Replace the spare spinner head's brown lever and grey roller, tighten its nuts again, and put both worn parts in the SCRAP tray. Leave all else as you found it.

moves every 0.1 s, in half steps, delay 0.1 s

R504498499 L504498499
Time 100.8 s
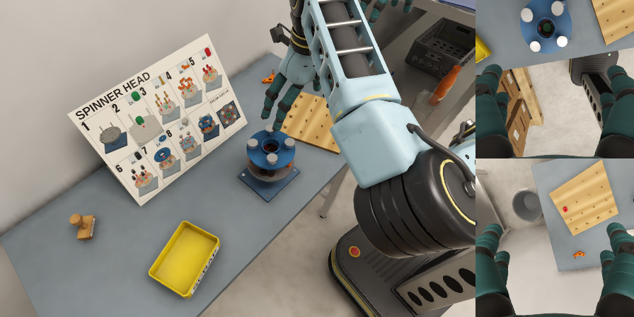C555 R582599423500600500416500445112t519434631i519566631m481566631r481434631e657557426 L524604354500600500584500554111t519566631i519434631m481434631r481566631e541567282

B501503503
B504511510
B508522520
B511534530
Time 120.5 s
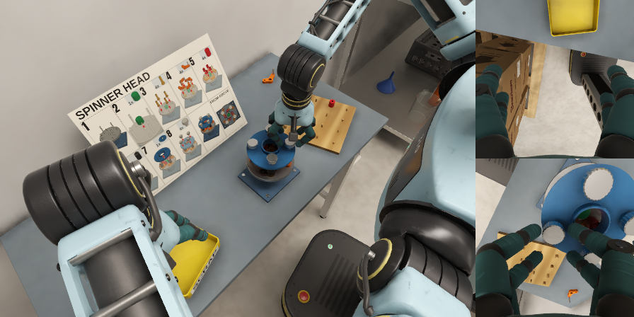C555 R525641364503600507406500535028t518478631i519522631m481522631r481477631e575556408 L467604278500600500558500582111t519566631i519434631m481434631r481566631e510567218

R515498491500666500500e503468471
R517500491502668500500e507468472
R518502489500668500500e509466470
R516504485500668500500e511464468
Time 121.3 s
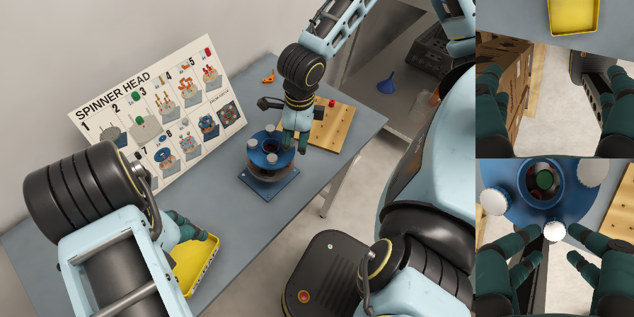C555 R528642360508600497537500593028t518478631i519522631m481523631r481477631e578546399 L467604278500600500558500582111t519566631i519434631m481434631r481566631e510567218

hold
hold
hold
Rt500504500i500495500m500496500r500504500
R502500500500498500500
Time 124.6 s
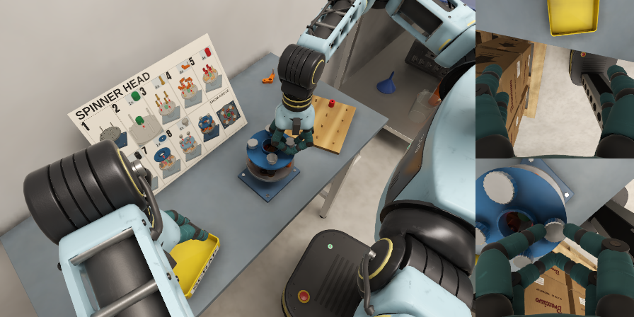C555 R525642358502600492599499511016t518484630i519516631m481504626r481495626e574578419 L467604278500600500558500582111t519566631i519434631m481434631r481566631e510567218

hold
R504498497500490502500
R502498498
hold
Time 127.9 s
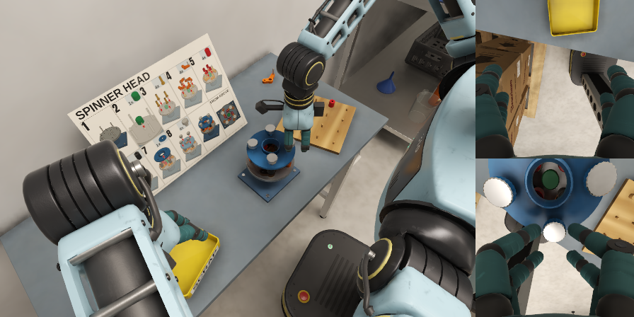C555 R528641360508600498529500596028t518477631i519522631m481522631r481478631e577547400 L467604278500600500558500582111t519566631i519434631m481434631r481566631e510567218

hold
hold
hold
hold
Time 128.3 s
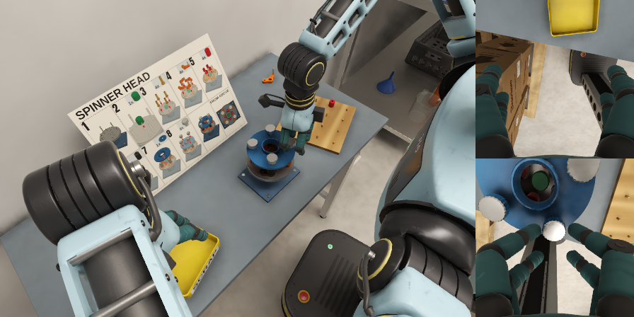C555 R528641360508600497541500591028t518477631i519522631m481522631r481478631e578546399 L467604278500600500558500582111t519566631i519434631m481434631r481566631e510567218

Rt500505500i500495500m500495500r500504500
R502500500500498500500
R502500500500496500500m500495500
R502500502500488500500t500499500i500496500m500496500r500504500
R506500509500448500500t500501500i500499500m500499500r500500501
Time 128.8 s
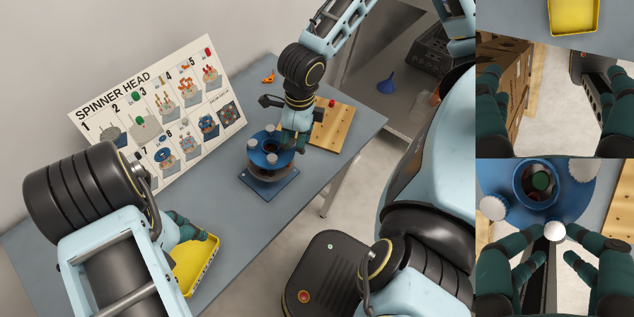C555 R528641360508600497539500592022t518481631i519519631m481517631r481482631e577546399 L467604278500600500558500582111t519566631i519434631m481434631r481566631e510567218

R505500515500400500500t500518492i500473487m500474487r500525488e497524527
R504500522500362500500t500534480i500453465m500456466r500544467e494532536
R500500524500342500500t500542468i500447444m500451447r500549447e494534536
R494498525500336500500t500539472i500449449m500462460r500539460e494536536
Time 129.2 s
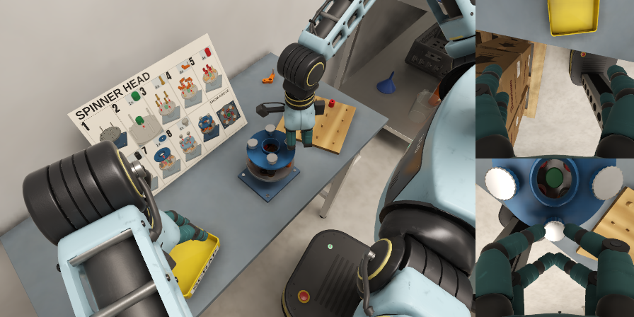C555 R528641363508600502480500598016t518484630i519516631m481504625r481495626e577550404 L467604278500600500558500582111t519566631i519434631m481434631r481566631e510567218

R490498522500334502500t500538473i500449450m500463462r500538462e496536533
R485498521500334502500t500538474i500449451m500463463r500538463e495536531
R480498516500334500500e495536529
R478498512500334500500e495536527
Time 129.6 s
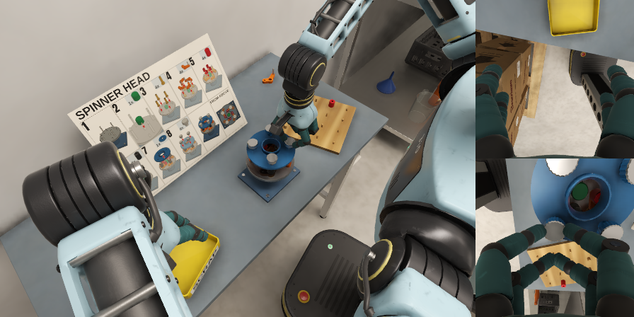C555 R526641366504600507411500546016t518484630i519516630m481504625r481495626e576556409 L467604278500600500558500582111t519566631i519434631m481434631r481566631e510567218

R477498506500334500500t500537474e494536525
R476498500500334500500i500450452m500463464r500537464e496536525
R477498496500334500500t500537475e496534521
R480498491500334500500e495534519
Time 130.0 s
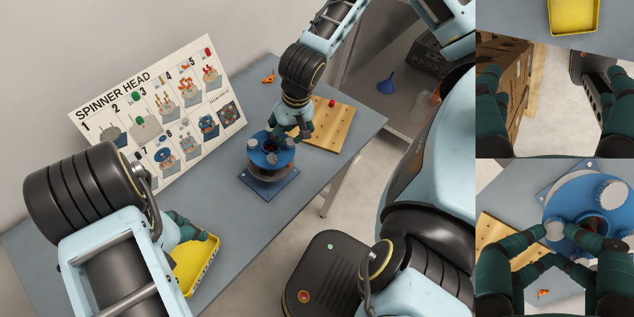C555 R522641366497600508408500460016t518484630i519516630m481504625r481495626e576561412 L467604278500600500558500582111t519566631i519434631m481434631r481566631e510567218

R483498487500334500500e495534519
R487498482500334502500e495536519
R490498479500334502500e495536517
R496498478500334500500e494534513
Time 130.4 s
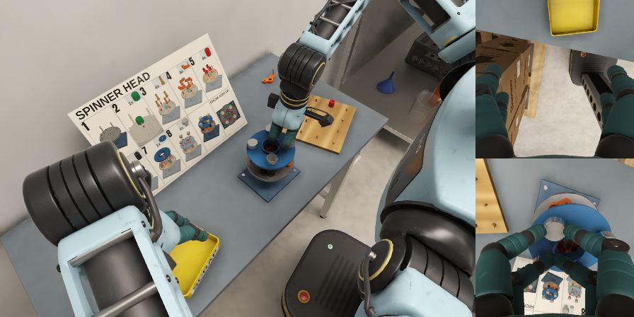C555 R520641363492600502474500404016t518484630i519516631m481504625r481495626e575567415 L467604278500600500558500582111t519566631i519434631m481434631r481566631e510567218

R500498478500334500500i500450454m500464465r500537465e494536513
R506498479500334500500e496534513
R511498480498334500500e496534511
R515498483498334500500t500536476e495530509
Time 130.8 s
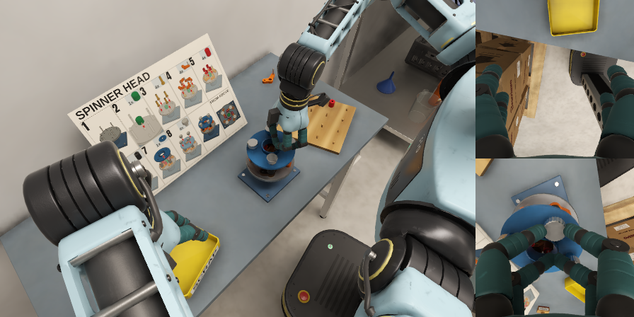C555 R521641359494600495558500419016t518484629i519517631m481504625r481495626e574572418 L467604278500600500558500582111t519566631i519434631m481434631r481566631e510567218

R520498486500332502500e495530509
R523498490500332502500e495528507
R524498496500340502500e497526507
R518498499500382500500
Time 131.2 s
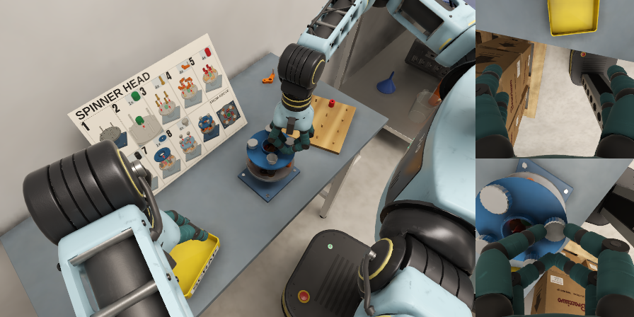C555 R524641357500600492600500494016t518484629i519517631m481504625r481495626e574577419 L467604278500600500558500582111t519566631i519434631m481434631r481566631e510567218

R512498500498430500500
hold
hold
hold
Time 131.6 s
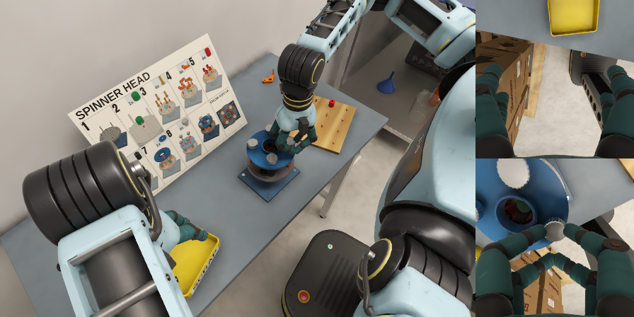C555 R525641358503600492597499524016t518484630i519516631m481504625r481495626e574578419 L467604278500600500558500582111t519566631i519434631m481434631r481566631e510567218

hold
R502498500500502502500t501529484i500457469m500471476r500530476
R500498500500510502500t500511496i500483493m500489494r500512494
R494496503500552500500t500499500i500501500m500501500r500499500
R489494508500600500500t499497500i500503500m500503500r500497500e508482501
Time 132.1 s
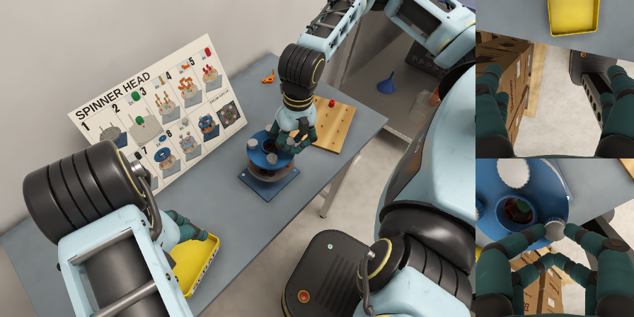C555 R525641358502600492598500518019t518483630i519518631m481505626r481494627e574578419 L467604278500600500558500582111t519566631i519434631m481434631r481566631e510567218

R486494513500638500500t500496500i500503500m500503500r500497500e510474500
R489494516500658500500e511466496
R490496514500664500500t500499500e509466494
R494498513500666500500i500501500m500506502r500495501e507466491
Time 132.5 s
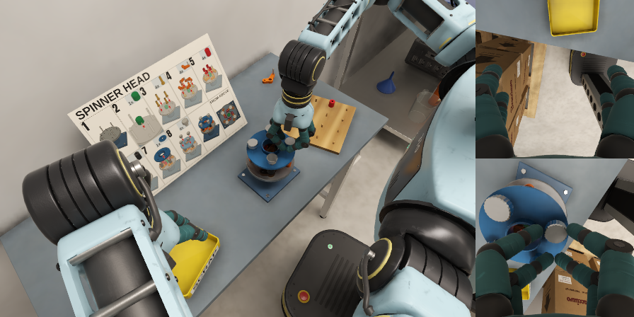C555 R522640360496600493583500444025t518479630i519521631m481508626r481491627e576574419 L467604278500600500558500582111t519566631i519434631m481434631r481566631e510567218

R496498513500666500500t500500501i500501500m500510503r500491503e504466487
R498500513500666500500t501499501m500512504r500490504e501464484
R500500514500668500500t501498501i500501500m500510503r500491503e499464482
R502500514500668500500m500507502r500494502e496464478
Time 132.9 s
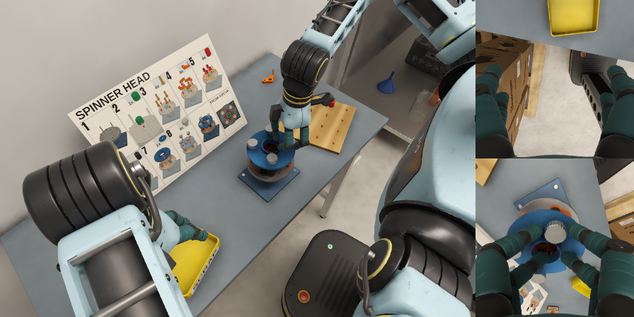C555 R521641362492600499509500400027t519479631i519522631m481518630r481482630e576568417 L467604278500600500558500582111t519566631i519434631m481434631r481566631e510567218

R507498515500668500500r500496501e496466478
R508498513500666500500e496466476
R512498512500666500500e496468474
R514498508500666500500e497466472
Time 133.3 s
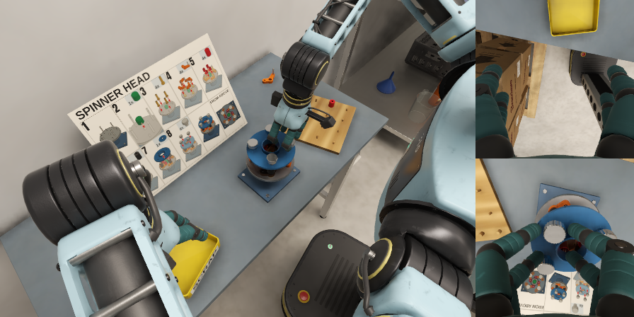C555 R522640364495600506428500431028t519478631i519522631m481522631r481478631e576563413 L467604278500600500558500582111t519566631i519434631m481434631r481566631e510567218

R515500505500668500500e497468472
R517498503500668500500r500499500e497468472
R516498501500668500500e497470472
R516498497500668500500e499470472
